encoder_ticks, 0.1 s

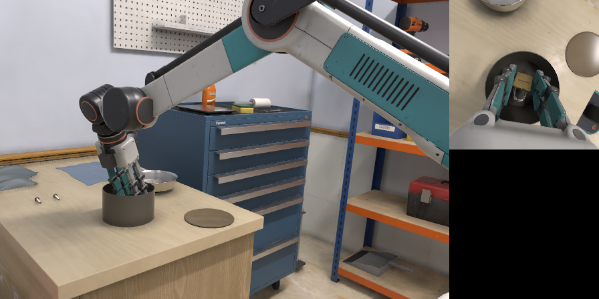R joints -10 61 117 -23 87 83, 860 48 66, 12 -38 -92, -95 -31 0, 40. Torso joints 19. Camera 17 552 390, 70 -69 -20, -69 -72 6
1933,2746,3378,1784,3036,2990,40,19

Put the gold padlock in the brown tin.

1934,2758,3394,1789,3034,2990,38,19
